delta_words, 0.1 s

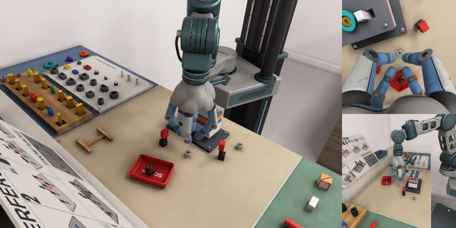R 63 450 526, 0 100 0, -26 0 -96, 26, tips 0 -22 157, 23 0 157, 0 22 157, -23 0 157. Base. Camera 537, 2 60 80, 100 -3 0

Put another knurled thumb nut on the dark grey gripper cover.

R left 1 down 24 near 2 ccw 21 close 1t500500500i500500500m500500501r500500500 B500500500
